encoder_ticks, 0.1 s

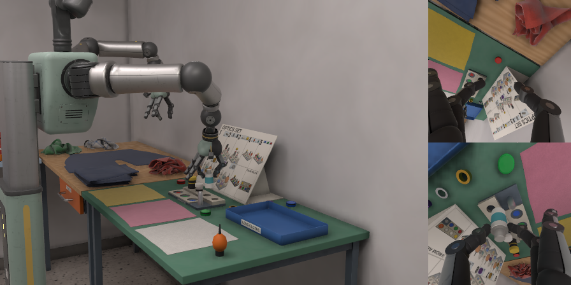R joints 95 48 -109 105 -61 2 -11, 537 -196 133, 9 22 -97, -92 38 0, 26, tips 0 -23 144, 23 85 143, 0 20 146, -23 85 143. L joints 121 50 -116 97 -73 23 -17, 573 277 306, 10 -20 -97, 91 42 1, 51, tips 0 35 145, 23 -102 129, 0 -34 147, -23 -102 129. Torso joints 783. Base. Camera -375 -1784 566, 50 85 -17, 86 -51 0
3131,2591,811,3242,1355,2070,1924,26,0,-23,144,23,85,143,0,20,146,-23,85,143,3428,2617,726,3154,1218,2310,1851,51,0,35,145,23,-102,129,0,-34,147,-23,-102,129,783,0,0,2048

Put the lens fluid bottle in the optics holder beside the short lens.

3109,2537,819,3199,1367,2062,1937,11,0,-12,140,23,89,140,0,1,139,-23,89,140,3428,2617,726,3154,1218,2310,1851,52,0,36,145,23,-102,129,0,-33,147,-23,-102,129,783,0,0,2048
